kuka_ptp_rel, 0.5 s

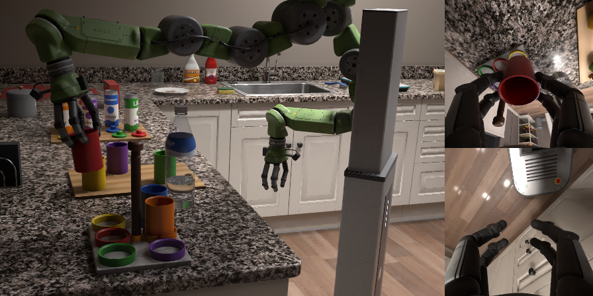R joints 1 -34 6 117 146 107 62, 246 -199 810, 0 0 -100, 12 99 0, 40, tips 18 -28 147, 18 28 146, -18 28 146, -18 -28 146. L joints 45 68 20 11 51 -149 116, 456 628 1143, -29 -7 -95, 22 -97 0, 50, tips 19 33 146, 18 -33 146, -18 -34 146, -18 34 147. Torso joints 824. Base. Camera -341 1667 1471, 38 -89 -26, -92 -40 3

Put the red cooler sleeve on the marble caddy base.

R: PTP_REL {A1 0.28, A2 -0.17, A3 0.58, A4 -0.24, A5 -0.09, A6 0.30, A7 -0.43}
R: GRIP(40.2)
L: PTP_REL {A1 13.04, A2 -5.48, A3 -1.79, A4 3.39, A5 -2.08, A6 9.66, A7 9.41}
L: GRIP(35.6)
SET_torso({t1 -1.2})
